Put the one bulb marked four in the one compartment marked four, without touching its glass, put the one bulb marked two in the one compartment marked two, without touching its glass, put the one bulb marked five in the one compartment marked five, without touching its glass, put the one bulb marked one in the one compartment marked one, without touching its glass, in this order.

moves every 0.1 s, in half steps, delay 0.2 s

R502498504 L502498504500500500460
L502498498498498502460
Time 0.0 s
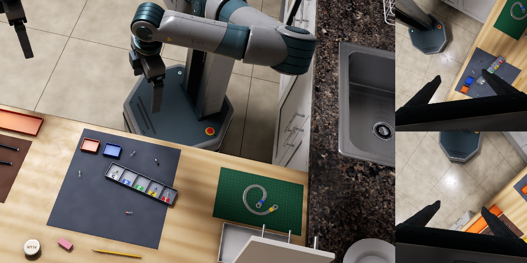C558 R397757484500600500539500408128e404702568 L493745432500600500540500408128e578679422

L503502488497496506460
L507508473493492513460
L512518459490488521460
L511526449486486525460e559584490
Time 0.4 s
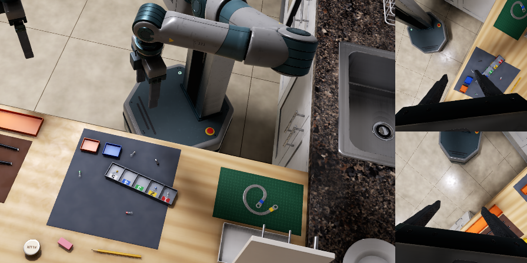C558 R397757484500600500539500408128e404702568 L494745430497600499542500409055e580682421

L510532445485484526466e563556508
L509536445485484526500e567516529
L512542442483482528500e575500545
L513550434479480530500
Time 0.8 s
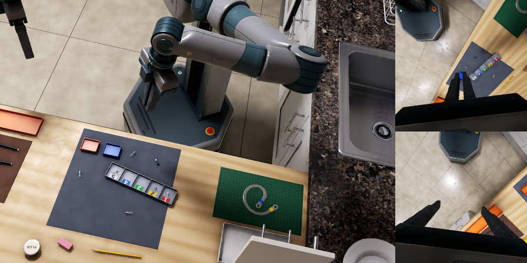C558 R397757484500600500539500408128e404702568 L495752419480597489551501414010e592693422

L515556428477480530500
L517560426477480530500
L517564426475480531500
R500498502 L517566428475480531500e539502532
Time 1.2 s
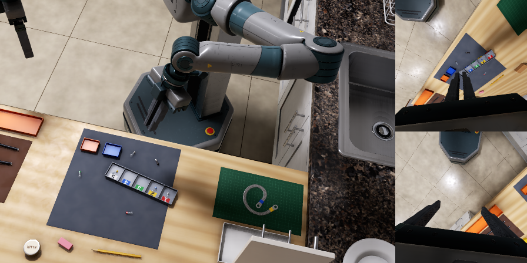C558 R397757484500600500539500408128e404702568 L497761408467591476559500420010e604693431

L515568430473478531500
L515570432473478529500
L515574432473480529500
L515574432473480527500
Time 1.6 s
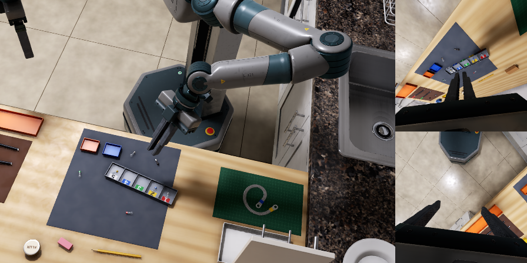C558 R397757484500600500539500408128e404702568 L501775394455578456570500429010e611695435

L514566438474482523500
L509554451476484519500
L506538463481488514500
L504526478489492509500
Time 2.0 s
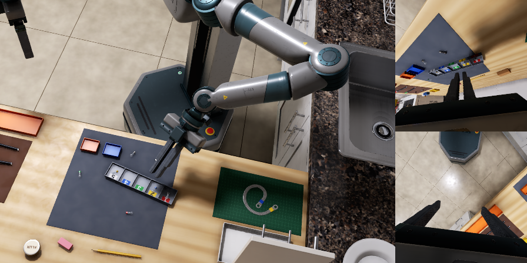C558 R397757484500600500539500408128e404702568 L503785384451565442577500436010e613708433

L505512489494496505500
L504504498
hold
hold
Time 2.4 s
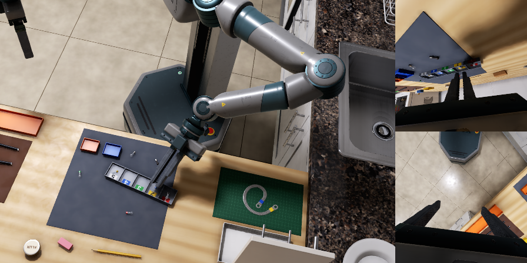C558 R397757484500600500539500408128e404702568 L503789381451560437579500438010e613712432

hold
L500498502
hold
L500496504
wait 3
L502506502498498500500
L500516500498494500500
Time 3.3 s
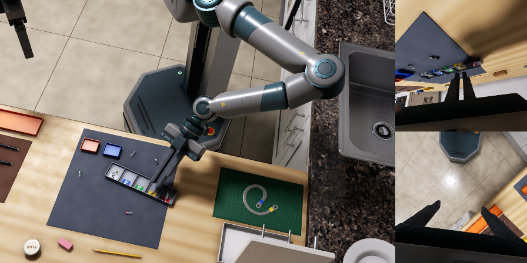C558 R397757484500600500539500408128e404702568 L503789381451560437579500438010e613712432

L500524500
L500522500
L502518502
L500510504
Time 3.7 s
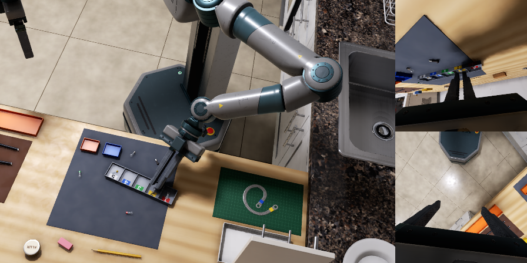C558 R397757484500600500539500408128e404702568 L503793381452560436580500440010e612715430

L500504504
hold
hold
hold
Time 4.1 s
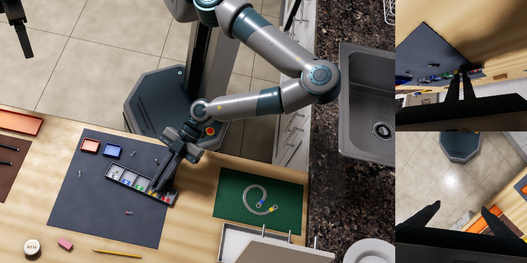C558 R397757484500600500539500408128e404702568 L503794381452560436580500440010e611715430

L502498502500500502490
hold
hold
hold
hold
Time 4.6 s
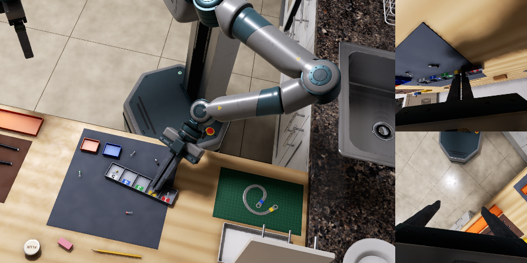C558 R397757484500600500539500408128e404702568 L503794381452560436580500440005e611715430

hold
L500490502500500500506
L500482504
L500472504
L496466504
L477464510500504498500e491500493
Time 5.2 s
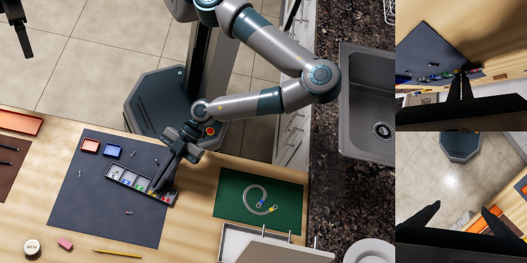C558 R397757484500600500539500408128e404702568 L503793381452560436580500440005e612715430

L452466521500508500500
L417476533498514500500
L398488540498518500500
L405504536500518500500
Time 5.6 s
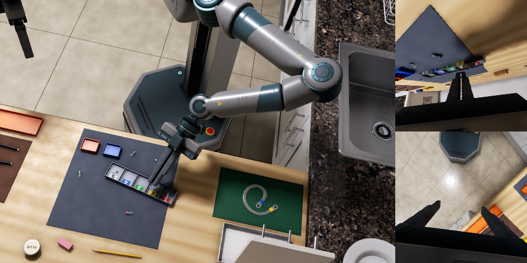C558 R397757484500600500539500408128e404702568 L498787383450560437579500438005e609715428

L428512527500514500500
L462512518
hold
hold
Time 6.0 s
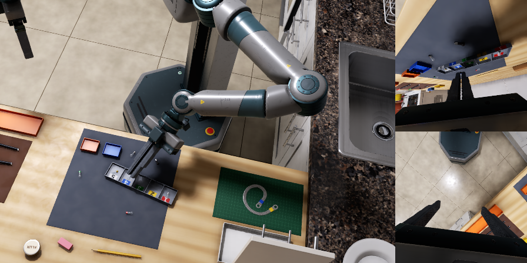C558 R397757484500600500539500408128e404702568 L482789388445560442572500431005e599720420

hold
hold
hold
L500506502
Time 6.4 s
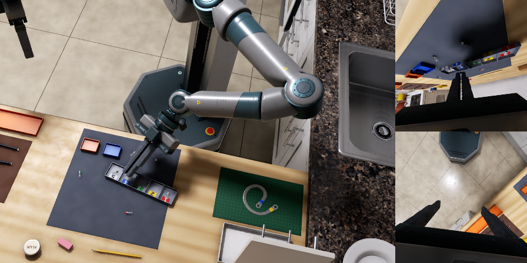C558 R397757484500600500539500408128e404702568 L482789389444560442572500431005e599720420

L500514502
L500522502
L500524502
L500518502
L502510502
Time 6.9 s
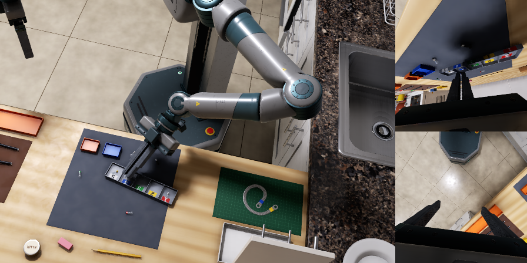C558 R397757484500600500539500408128e404702568 L482792388444560442572500430005e598721419

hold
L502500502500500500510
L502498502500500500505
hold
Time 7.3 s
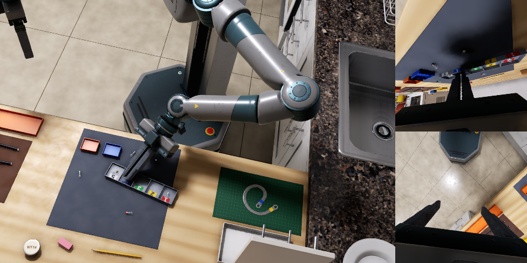C558 R397757484500600500539500408128e404702568 L482794388444560442572500430006e597721419

hold
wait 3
L500492504
L500484504
L500472504
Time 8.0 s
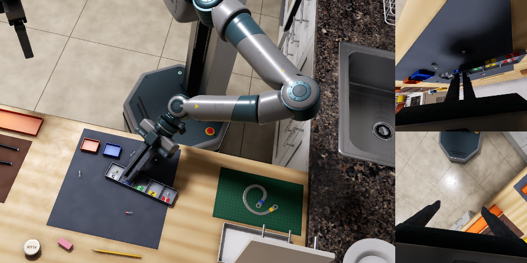C558 R397757484500600500539500408128e404702568 L482794388444560443572500430010e597721419

L498466504
L479468512504510496500
L458476522505518493500
L448488527507522491500
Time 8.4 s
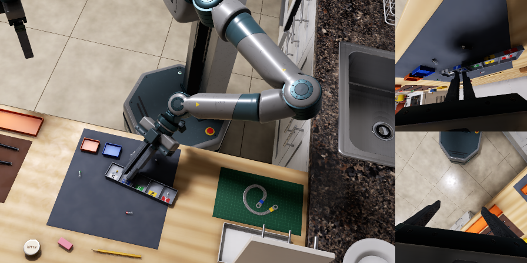C558 R397757484500600500539500408128e404702568 L481790389444561443571500430010e598720420

L452500527507520493500
L470502517504514496500
hold
hold
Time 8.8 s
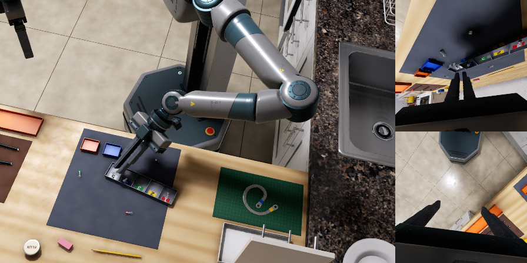C558 R397757484500600500539500408128e404702568 L473789393441565453562500422010e594721417

hold
hold
hold
L500508502
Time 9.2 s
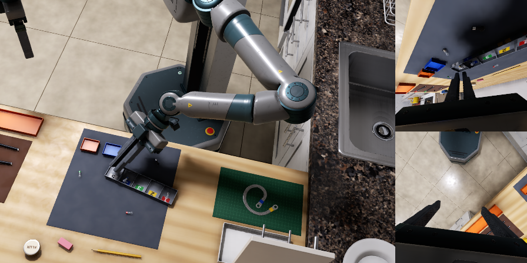C558 R397757484500600500539500408128e404702568 L472789393440565453561500421010e594721417

L500516504
L500522504
L500522502
L500518502
L500512504
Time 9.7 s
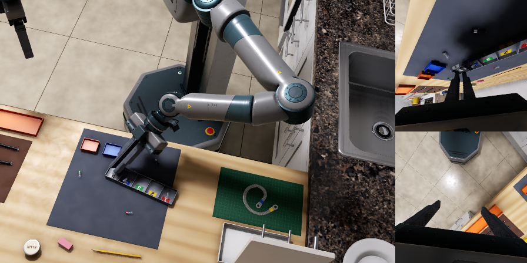C558 R397757484500600500539500408128e404702568 L472792393440565453561500421010e593722416

L503504506
L505500508
L505498508
hold
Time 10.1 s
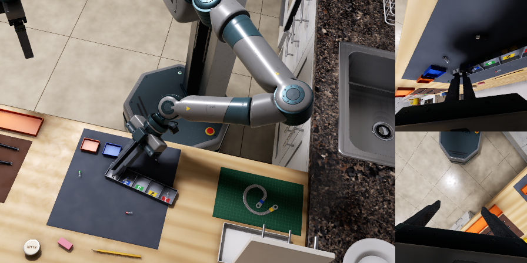C558 R397757484500600500539500408128e404702568 L472794393440565453561500421010e592722416

L502498504
hold
hold
L500498502500500500490
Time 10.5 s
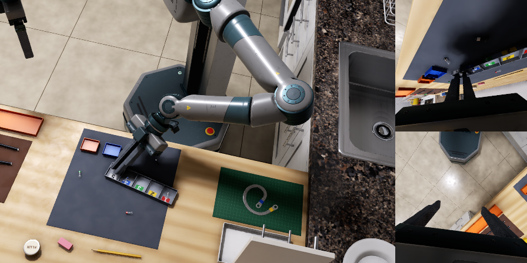C558 R397757484500600500539500408128e404702568 L473794394440565453562500421010e592722416

hold
hold
hold
hold
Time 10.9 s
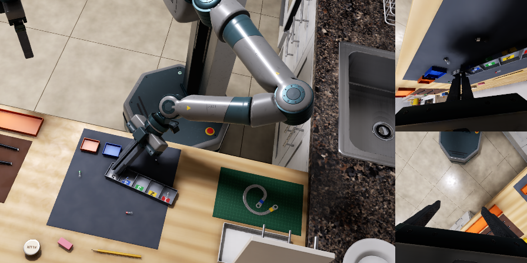C558 R397757484500600500539500408128e404702568 L473795394440565453562500421005e592722416

hold
L502490504500500500506
L502482504
L502472504
L502466502500498500500
L510466499500494500500
L521466492500490500500
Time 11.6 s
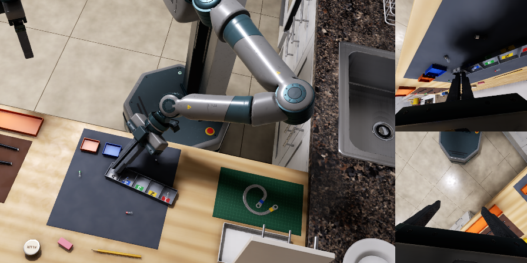C558 R397757484500600500539500408128e404702568 L473792394441566453562500421005e593721417

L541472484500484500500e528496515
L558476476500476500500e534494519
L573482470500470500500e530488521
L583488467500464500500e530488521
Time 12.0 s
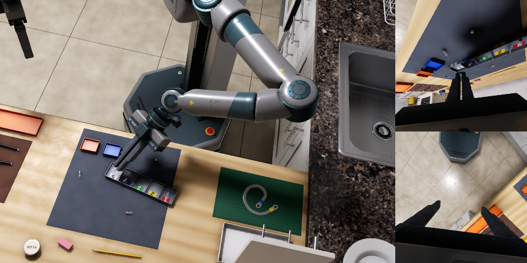C558 R397757484500600500539500408128e404702568 L478786391445566449568500427005e598720419

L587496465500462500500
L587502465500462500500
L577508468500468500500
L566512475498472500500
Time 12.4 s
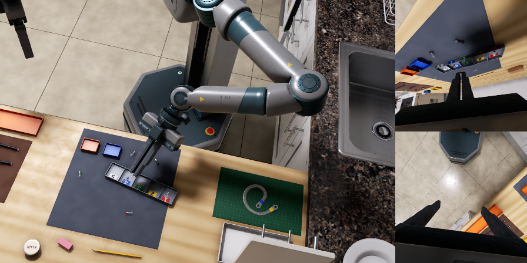C558 R397757484500600500539500408128e404702568 L491785386455566439581501441005e603717423

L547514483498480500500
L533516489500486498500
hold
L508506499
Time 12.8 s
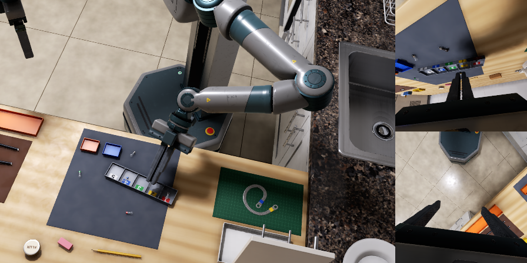C558 R397757484500600500539500408128e404702568 L501788381465565433589500454005e606717425

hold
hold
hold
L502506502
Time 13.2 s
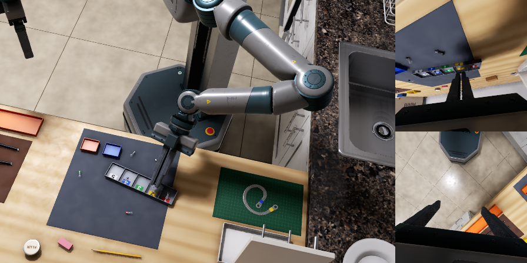C558 R397757484500600500539500408128e404702568 L503789381467566433590500456005e606717425

L502514502498498500500
L502520502
L500522504
L502516504
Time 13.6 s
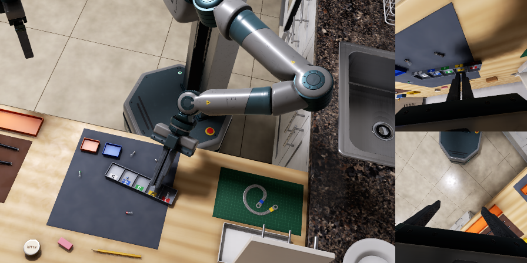C558 R397757484500600500539500408128e404702568 L503792381467566432590500456005e605717424

L500510504
L500504502
L500502502500500500510
L500500502500500500504
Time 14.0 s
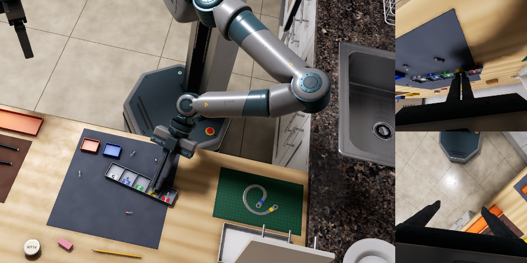C558 R397757484500600500539500408128e404702568 L503794381467565432590500457005e604718423

L500498502500500500496
hold
hold
hold
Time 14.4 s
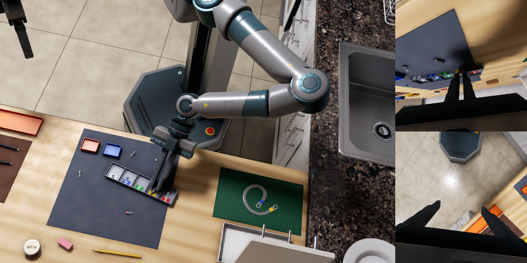C558 R397757484500600500539500408128e404702568 L503794381467566432590500457011e603718423

hold
L502498504500500502503
hold
L502498504500500500496
L500496502
hold
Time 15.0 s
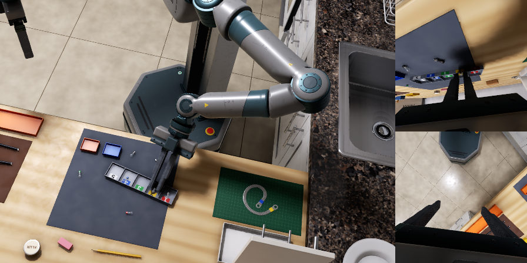C558 R397757484500600500539500408128e404702568 L503795381467565432590500457009e604718424

hold
L502490502
L502482504
L502472504
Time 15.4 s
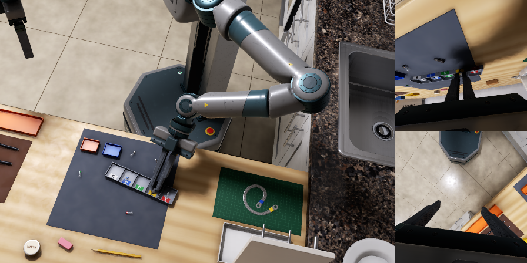C558 R397757484500600500539500408128e404702568 L503794381467566432590500457010e604718423

L504466502
L525468491496490502500
L546476481490480505500
L556488478488476505500
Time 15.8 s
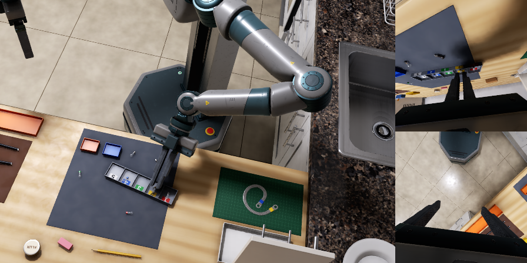C558 R397757484500600500539500408128e404702568 L503790381468566432590500457010e606716425

L550500481490478505500
L535504488494484503500
hold
hold
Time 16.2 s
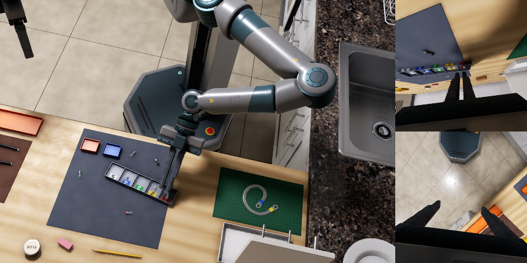C558 R397757484500600500539500408128e404702568 L512789377475561425595500469010e608716427

hold
hold
L500506502
L500516502
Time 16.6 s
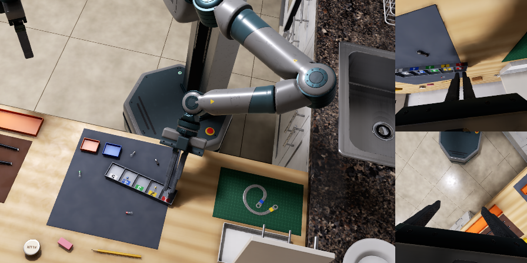C558 R397757484500600500539500408128e404702568 L513789376477560424596500471010e608716427

L500522502
L500522504
L500516504
L502510504
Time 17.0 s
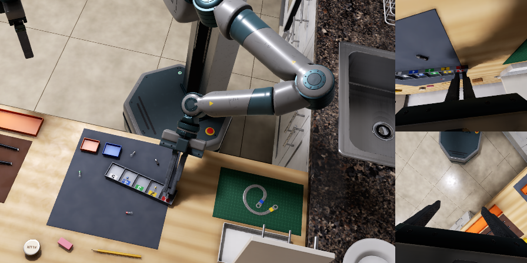C558 R397757484500600500539500408128e404702568 L513793376477560424596500471010e606717425

L502504502
hold
hold
hold
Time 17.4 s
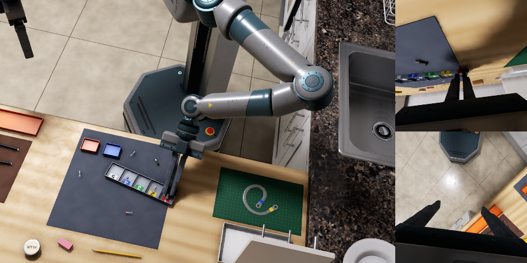C558 R397757484500600500539500408128e404702568 L513794376477560424596500471010e606717425

L500498502500502500490
hold
hold
hold
hold
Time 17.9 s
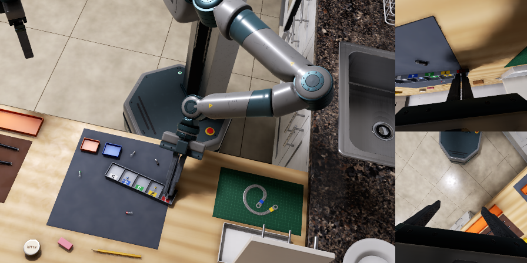C558 R397757484500600500539500408128e404702568 L513795376476560424595500470005e606717425

hold
L502490504498500500506
L502482504
L502472504
L498466504e507500505
L487460507500504500500e502504504
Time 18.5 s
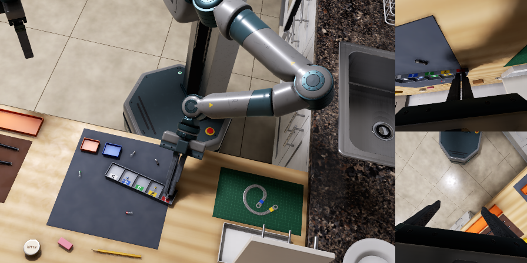C558 R397757484500600500539500408128e404702568 L513793377476560424595500470005e607716426

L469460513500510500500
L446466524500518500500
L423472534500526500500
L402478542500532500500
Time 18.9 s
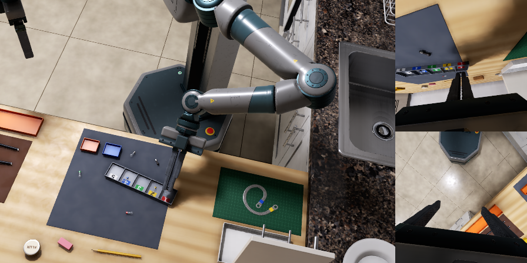C558 R397757484500600500539500408128e404702568 L510787378474560425594500467005e607717426

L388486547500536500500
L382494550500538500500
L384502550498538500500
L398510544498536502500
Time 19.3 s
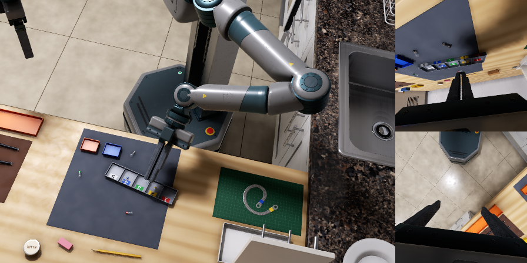C558 R397757484500600500539500408128e404702568 L493784384460560431587500450005e599720420

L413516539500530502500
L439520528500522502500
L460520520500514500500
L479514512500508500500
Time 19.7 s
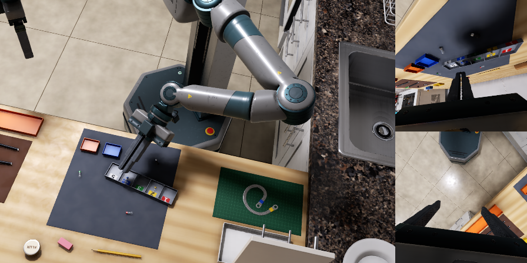C558 R397757484500600500539500408128e404702568 L476786391447560440575500434005e591723415

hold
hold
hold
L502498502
